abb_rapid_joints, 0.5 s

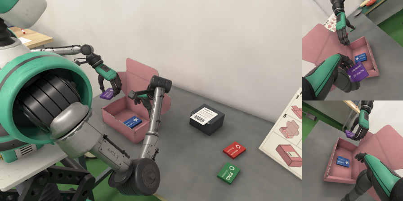R joints 23 29 -24 111 59 -82 -34, 432 -92 916, 1 2 -100, 34 94 2, 96, tips 14 -26 116, 21 120 115, 4 120 117, -13 120 114, -28 114 95. L joints 42 57 -50 109 86 -60 -36, 431 143 918, 0 -3 -100, -30 95 -3, 50, tips 14 -13 124, 21 -78 125, 4 -78 125, -13 -77 122, -28 -74 109. Torso joints 315. Base. Camera -119 -642 1510, 61 56 -56, 68 -73 0
T_ROB_R: MoveAbsJ [22.9,29.5,-24.1,110.5,59.4,-81.7,-33.8], vmax, fine, tool0;
T_ROB_R: g_MoveTo 96.0;
T_ROB_R: Set_thumb [14.2,-25.7,115.6];
T_ROB_R: Set_index [21.3,119.6,115.5];
T_ROB_R: Set_middle [4.4,120.3,117.1];
T_ROB_R: Set_ring [-12.7,119.7,113.7];
T_ROB_R: Set_little [-27.8,114.4,94.8];
T_ROB_L: MoveAbsJ [41.8,57.0,-50.1,109.1,86.1,-59.9,-35.7], vmax, fine, tool0;
T_ROB_L: g_MoveTo 49.7;
T_ROB_L: Set_thumb [14.1,-13.1,124.4];
T_ROB_L: Set_index [21.2,-78.0,125.3];
T_ROB_L: Set_middle [3.7,-77.7,125.3];
T_ROB_L: Set_ring [-12.5,-77.2,121.9];
T_ROB_L: Set_little [-27.7,-74.0,109.1];
Set_torso [314.5];
Set_base [0.0,0.0,0.0];

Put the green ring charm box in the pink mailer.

T_ROB_R: MoveAbsJ [6.4,39.0,-5.6,118.8,58.3,-76.7,-24.5], vmax, fine, tool0;
T_ROB_R: Set_thumb [15.2,-26.0,115.2];
T_ROB_R: Set_index [21.2,119.7,115.4];
T_ROB_R: Set_middle [4.4,120.4,116.9];
T_ROB_R: Set_ring [-12.6,120.4,113.4];
T_ROB_R: Set_little [-28.6,116.8,92.1];
T_ROB_L: MoveAbsJ [49.4,34.8,-58.2,95.7,81.5,-66.5,-43.1], vmax, fine, tool0;
T_ROB_L: g_MoveTo 34.9;
T_ROB_L: Set_thumb [16.1,-35.1,120.4];
T_ROB_L: Set_index [21.0,-66.7,123.5];
T_ROB_L: Set_middle [3.8,-71.7,124.1];
T_ROB_L: Set_ring [-12.3,-73.8,122.0];
T_ROB_L: Set_little [-27.7,-73.9,109.1];
Set_base [0.2,0.0,0.0];
